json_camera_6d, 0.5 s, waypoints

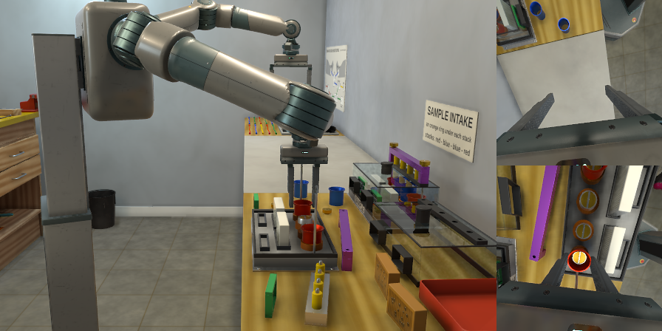R 155 106 1361, 1 97 23, -100 1 0, 53. L 165 -268 1878, 0 97 22, -100 -1 6, 128. Base. Camera 483, 0 -98 -22
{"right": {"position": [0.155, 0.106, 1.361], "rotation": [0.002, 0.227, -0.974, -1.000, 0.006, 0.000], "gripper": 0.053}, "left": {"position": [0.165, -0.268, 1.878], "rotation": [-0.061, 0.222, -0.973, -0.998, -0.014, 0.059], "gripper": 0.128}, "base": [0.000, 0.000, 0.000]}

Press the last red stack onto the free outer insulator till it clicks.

{"right": {"position": [0.155, 0.109, 1.361], "rotation": [0.001, 0.226, -0.974, -1.000, 0.000, -0.001], "gripper": 0.043}, "left": {"position": [0.167, -0.266, 1.878], "rotation": [-0.061, 0.221, -0.973, -0.998, -0.016, 0.059], "gripper": 0.128}, "base": [0.000, 0.000, 0.000]}
